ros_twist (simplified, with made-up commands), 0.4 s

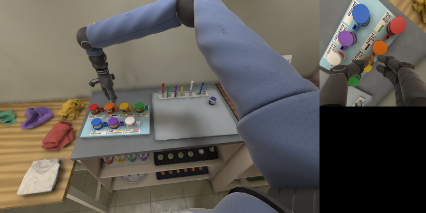R 814 95 143, 1 0 -100, 93 36 1, 20, tips 0 -22 176, 15 20 178, -15 20 178. Base. Head -15 46. Camera 137 -24 719, 67 -18 -72, -26 -97 0

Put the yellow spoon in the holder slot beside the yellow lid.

twist: {linear: {x: 0.007, y: -0.073, z: 0.075}, angular: {x: 0.01, y: -0.01, z: 0.60}}
gripper: {position: 0.019}
thumb: {thumb_x: 0.000, thumb_y: 0.000, thumb_z: 0.000}
index: {index_x: 0.000, index_y: 0.000, index_z: 0.000}
middle: {middle_x: 0.000, middle_y: 0.000, middle_z: 0.000}
cmd_vel: {linear: {x: 0.000, y: 0.000}, angular: {z: 0.000}}
head: {pan: 0.00, tilt: 0.00}
